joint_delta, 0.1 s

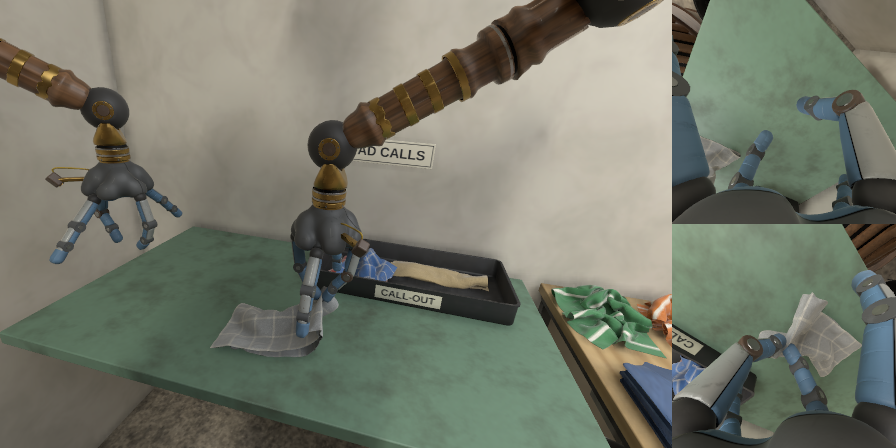R joints 24 91 -126 117 72 -57 8, 499 -44 122, 0 2 -100, -1 100 2, 0, tips 0 -9 180, 115 0 177, 0 10 180, -116 0 177. L joints 73 91 -123 117 75 -61 -49, 517 428 147, 0 0 -100, 11 99 0, 55, tips 0 37 179, 146 0 157, 0 -37 179, -146 0 157. Torso joints 478. Base. Camera -42 -196 485, 90 22 -36, 26 -96 6

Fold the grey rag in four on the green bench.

R519481501498479531491500t500514492i500500500m500482490r500500500 L500500500500500500500501t500500500i500500500m500500500r500500501 B500500500
